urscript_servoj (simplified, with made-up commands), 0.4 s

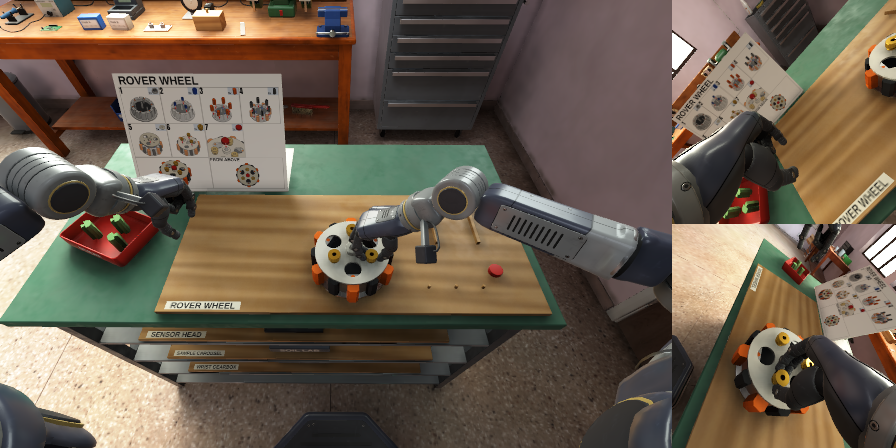R joints 47 74 -98 98 88 -50 -25, 451 -74 94, -1 0 -100, 32 95 0, 18, tips 15 30 124, 24 63 125, 6 64 125, -10 42 56, -22 41 51. L joints 79 83 -90 109 72 -57 18, 474 295 174, 0 0 -100, -96 26 0, 23, tips 15 -20 125, 15 -73 126, 7 -44 74, -10 -40 66, -21 -39 60. Torso joints 604. Base. Head 0 52. Camera 108 1 638, 61 0 -79, 0 -100 0
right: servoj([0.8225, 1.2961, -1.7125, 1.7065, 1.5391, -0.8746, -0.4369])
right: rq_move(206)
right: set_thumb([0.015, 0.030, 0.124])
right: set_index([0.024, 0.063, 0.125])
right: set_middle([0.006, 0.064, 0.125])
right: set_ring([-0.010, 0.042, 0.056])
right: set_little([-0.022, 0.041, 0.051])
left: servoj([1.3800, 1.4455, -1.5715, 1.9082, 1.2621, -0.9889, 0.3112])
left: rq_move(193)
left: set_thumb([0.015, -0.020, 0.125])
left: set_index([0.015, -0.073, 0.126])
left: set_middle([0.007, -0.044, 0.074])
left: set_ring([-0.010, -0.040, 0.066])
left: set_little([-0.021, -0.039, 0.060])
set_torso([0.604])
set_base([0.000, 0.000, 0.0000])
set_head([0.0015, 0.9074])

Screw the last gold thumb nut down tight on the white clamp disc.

right: servoj([0.8237, 1.2235, -1.7456, 1.9243, 0.8283, -0.9945, 0.6322])
right: rq_move(246)
right: set_thumb([0.016, 0.044, 0.120])
right: set_index([0.022, 0.057, 0.123])
right: set_middle([0.006, 0.058, 0.122])
right: set_ring([-0.010, 0.044, 0.055])
right: set_little([-0.022, 0.042, 0.051])
left: set_index([0.014, -0.073, 0.126])
left: set_middle([0.006, -0.043, 0.074])
set_base([0.000, 0.000, -0.0003])
set_head([0.0028, 0.9068])
